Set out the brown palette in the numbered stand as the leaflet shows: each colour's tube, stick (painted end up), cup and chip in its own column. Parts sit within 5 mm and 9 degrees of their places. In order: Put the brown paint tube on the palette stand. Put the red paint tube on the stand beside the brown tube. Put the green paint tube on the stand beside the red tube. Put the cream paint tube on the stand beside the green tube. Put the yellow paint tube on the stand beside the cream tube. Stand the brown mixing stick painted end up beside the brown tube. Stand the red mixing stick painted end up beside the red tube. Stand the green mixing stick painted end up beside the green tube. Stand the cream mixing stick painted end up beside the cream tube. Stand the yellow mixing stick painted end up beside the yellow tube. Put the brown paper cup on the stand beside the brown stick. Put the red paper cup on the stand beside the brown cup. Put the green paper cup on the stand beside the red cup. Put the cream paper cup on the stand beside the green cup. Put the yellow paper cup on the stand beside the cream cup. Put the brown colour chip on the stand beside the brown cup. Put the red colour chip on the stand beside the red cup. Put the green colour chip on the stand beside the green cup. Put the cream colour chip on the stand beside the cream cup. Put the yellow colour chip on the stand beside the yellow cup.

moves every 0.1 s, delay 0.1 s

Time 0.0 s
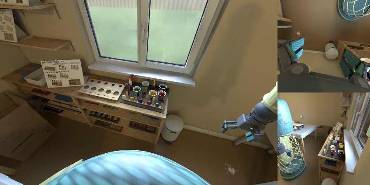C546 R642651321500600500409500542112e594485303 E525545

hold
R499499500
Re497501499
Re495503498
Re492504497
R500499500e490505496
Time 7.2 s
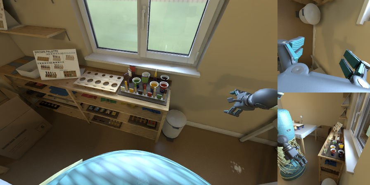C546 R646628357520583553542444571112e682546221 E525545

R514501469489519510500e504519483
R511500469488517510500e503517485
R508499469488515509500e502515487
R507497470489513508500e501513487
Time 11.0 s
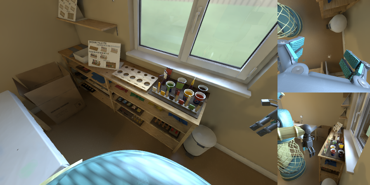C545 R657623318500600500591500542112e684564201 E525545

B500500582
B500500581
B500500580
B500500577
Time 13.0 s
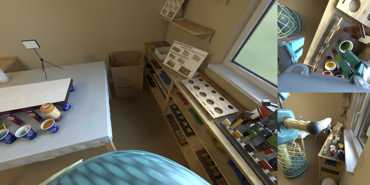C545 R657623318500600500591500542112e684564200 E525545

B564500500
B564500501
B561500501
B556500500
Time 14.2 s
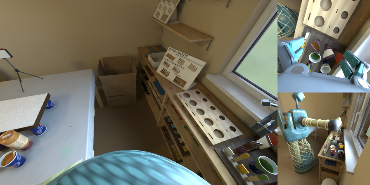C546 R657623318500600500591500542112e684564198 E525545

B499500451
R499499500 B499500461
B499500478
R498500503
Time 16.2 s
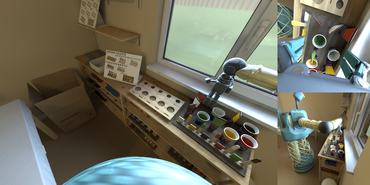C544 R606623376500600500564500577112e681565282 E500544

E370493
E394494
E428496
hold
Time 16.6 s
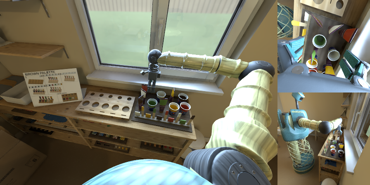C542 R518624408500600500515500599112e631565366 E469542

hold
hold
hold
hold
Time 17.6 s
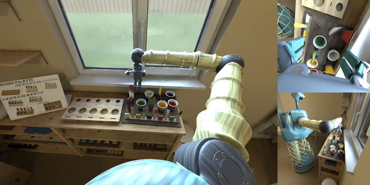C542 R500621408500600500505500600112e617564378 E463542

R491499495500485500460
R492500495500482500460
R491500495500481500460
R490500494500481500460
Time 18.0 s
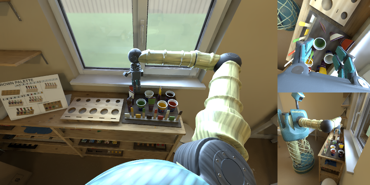C542 R496620406500600500481500598065e614563380 E463542

R489501494500481500472
R488502493500481500500
R488502493500482500500
R488503494500482500500
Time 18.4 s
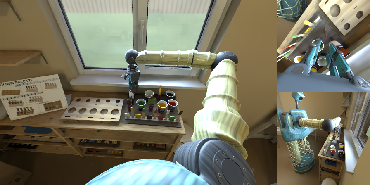C542 R492621403500600500454500589028e611562382 E463542

R489503494500481500500e492501505
R491504495500481500500e491504505
R492504496500481500500
R493505496500482500500
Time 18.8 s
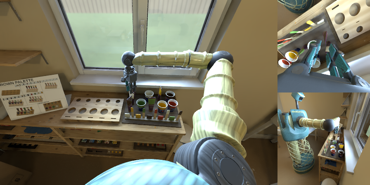C542 R487623401500600500431500572028e607562384 E463542

R490511494500488500500
R488518493
R491519495500499500500
R496516498
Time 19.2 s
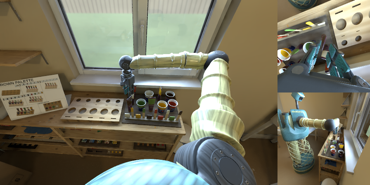C542 R483629399500600500421500561028e603563386 E463542

R499510499
R500505499
hold
hold
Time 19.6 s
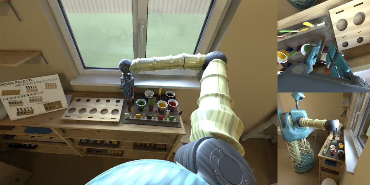C542 R483633398500600500421500561028e602564387 E463542

hold
R499500500
hold
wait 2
R500505499500499500488
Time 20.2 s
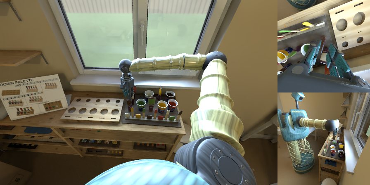C542 R483633399500600500421500561028e602564387 E463542

R500512499500498500500
R500517499500498500500
R500517499500498500500
R500513499500498500500
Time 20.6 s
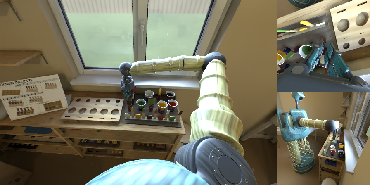C542 R483638398500600500419500559016e602565387 E463542

R500507499
R500503499
hold
hold
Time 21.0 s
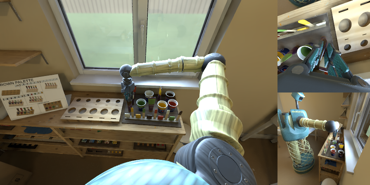C542 R483642398500600500419500558016e602566387 E463542

R499500500500500500484
hold
R500500499
hold
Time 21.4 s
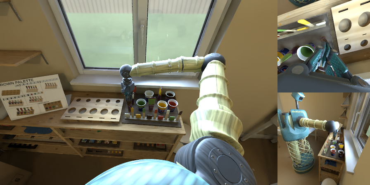C542 R483642398500600500419500558003e602566387 E463542

hold
hold
R498491500
R494481501e495497502
R481474503
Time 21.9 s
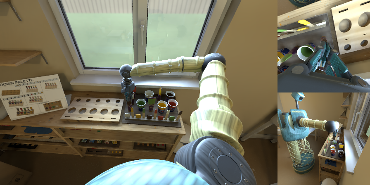C542 R483641398500600500419500558003e602566387 E463542

R467473506
R456477509
R453483510500501500500
R457489509500507500500
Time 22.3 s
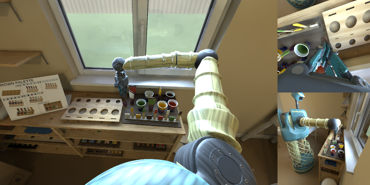C542 R473631400500600500419500558003e590562392 E463542

R460491508501514500500
R458492509501518501500e460495509
R454493510501519501500e457496508
R450494510501518500500e453495507
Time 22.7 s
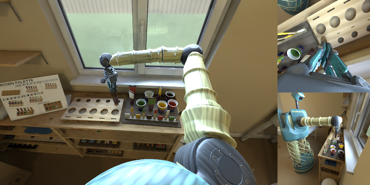C542 R452626405500600500430501571003e571558397 E463542

R447493511501517500500e448495506
R446494511501516501500
R446495511501514501500
R446496511501514501500
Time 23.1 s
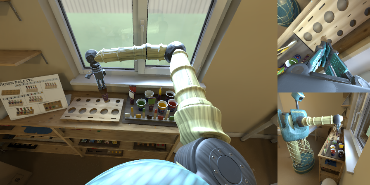C542 R430623410501600499451501587003e549555399 E463542

R446496512501514500500
R446497512501515500500
R446497511501517501500
R448498511501518501500
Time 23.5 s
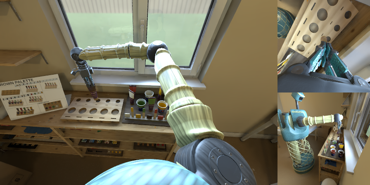C542 R406622415501600499471501596003e524554398 E463542

R451499511501518501500
R455501510501517501500
R459501509502514500500
R457503510502509500500
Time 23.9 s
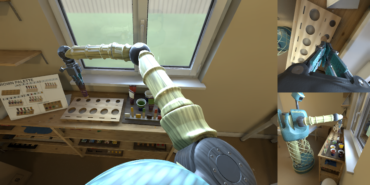C542 R385622419501600498497502600003e502555392 E463542

R454505510
R460510508
R471513506
R486513504
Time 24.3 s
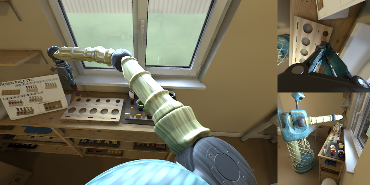C542 R366624423501600499505501600003e479560383 E463542

R496512503
R501508502
R501504500
R501501500
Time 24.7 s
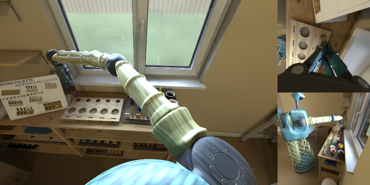C542 R362630424500600500505500600003e474564380 E463542

hold
R500500500
hold
hold
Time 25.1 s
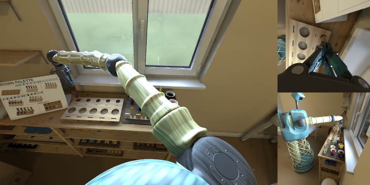C542 R362630424500600500505500600003e474564380 E463542

hold
hold
hold
R501499500
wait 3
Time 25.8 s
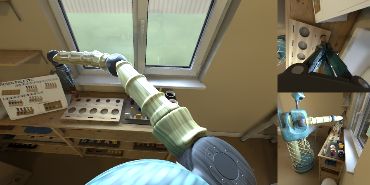C542 R363630424500600500505500600003e474564380 E463542

R500504499
R499510498
R499514498
R499515499
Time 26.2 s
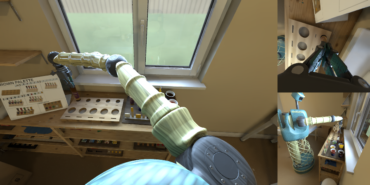C542 R362633424500600500505500600003e474565380 E463542

R500515499
R500513499
R500509500
R500506500
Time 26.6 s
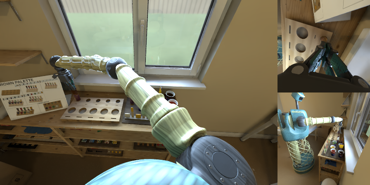C542 R362640424500600500505500600003e474568380 E463542

hold
hold
hold
R500500500500500500514
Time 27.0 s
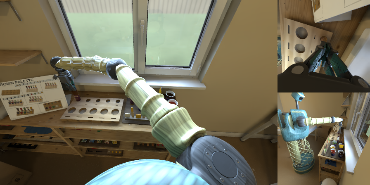C542 R362641424500600500505500600003e474569380 E463542

hold
hold
hold
R500495499
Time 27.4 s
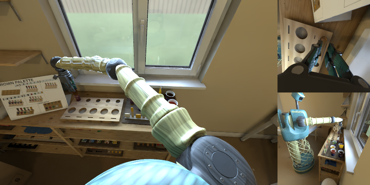C542 R362641424500600500504500600020e473570380 E463542

R500487499
R504480500
R510477500
R522478502
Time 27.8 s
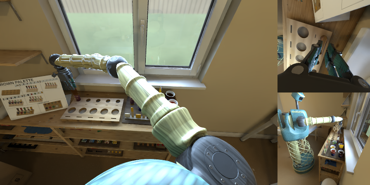C542 R363635424500600500505500600020e475567381 E463542

R537482503
R548487505e554488525
R552490505e556493524
R553493504499500500508e558492520
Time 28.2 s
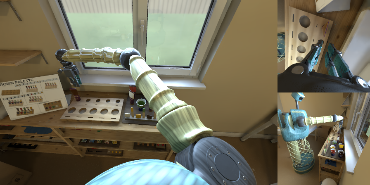C542 R380628426500600501505499600020e491560389 E463542

R553494504e556493517
R553495504e555493513
R553496504e552496511
R553497504499501499500e552497508
